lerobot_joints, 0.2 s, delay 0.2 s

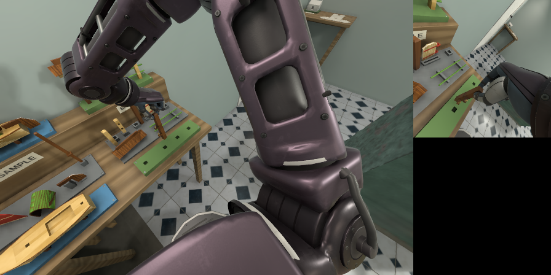R joints 135 5 -133 104 108 -81 140, 469 -57 974, -1 0 -100, 44 -90 0, 4, tips 13 27 104, 13 50 105, 5 37 55, -8 35 48, -18 35 44. Torso joints 573. Base. Camera 114 -38 1285, 50 -30 -81, -51 -86 0
{"j1.pos": 134.8, "j2.pos": 5.1, "j3.pos": -132.6, "j4.pos": 103.5, "j5.pos": 107.8, "j6.pos": -80.7, "j7.pos": 140.0, "grip.pos": 4, "thumb_x.pos": 12.8, "thumb_y.pos": 27.4, "thumb_z.pos": 104.2, "index_x.pos": 13.4, "index_y.pos": 49.9, "index_z.pos": 104.8, "middle_x.pos": 5.3, "middle_y.pos": 37.2, "middle_z.pos": 54.6, "ring_x.pos": -8.2, "ring_y.pos": 35.5, "ring_z.pos": 48.3, "little_x.pos": -18.4, "little_y.pos": 35.0, "little_z.pos": 43.6, "t1.pos": 573.4, "forward.pos": 0.0, "left.pos": 0.0, "turn_left.pos": 0.0}

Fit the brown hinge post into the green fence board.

{"j1.pos": 136.8, "j2.pos": -0.9, "j3.pos": -135.1, "j4.pos": 103.7, "j5.pos": 117.0, "j6.pos": -79.3, "j7.pos": 148.1, "grip.pos": 0, "thumb_x.pos": 13.6, "thumb_y.pos": 33.8, "thumb_z.pos": 102.6, "index_x.pos": 14.2, "index_y.pos": 44.0, "index_z.pos": 102.9, "middle_x.pos": 5.2, "middle_y.pos": 37.1, "middle_z.pos": 54.8, "ring_x.pos": -8.2, "ring_y.pos": 35.6, "ring_z.pos": 48.3, "little_x.pos": -18.2, "little_y.pos": 35.0, "little_z.pos": 43.5, "t1.pos": 573.7, "forward.pos": 0.0, "left.pos": 0.1, "turn_left.pos": 0.0}
